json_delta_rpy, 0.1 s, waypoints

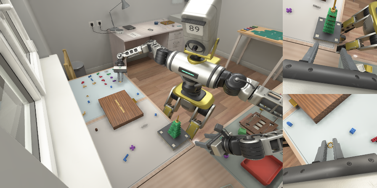R 178 -544 46, 52 48 -71, 68 -73 1, 17. L 306 233 156, -14 -69 -71, -98 20 0, 60. Base. Camera 763 273 759, -54 -52 -66, -69 72 0

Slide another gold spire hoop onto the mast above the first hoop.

{"right": {"position": {"x": 6.0, "y": 17.8, "z": 9.9}, "rotation": {"roll": 0.4, "pitch": 0.1, "yaw": 3.7}, "grip": 0.09}, "left": {"position": {"x": 0.1, "y": -0.7, "z": 0.4}, "rotation": {"roll": -0.4, "pitch": 0.1, "yaw": 0.6}}, "base": {"forward": -0.4, "left": 0.0, "turn_left": 0.0}}
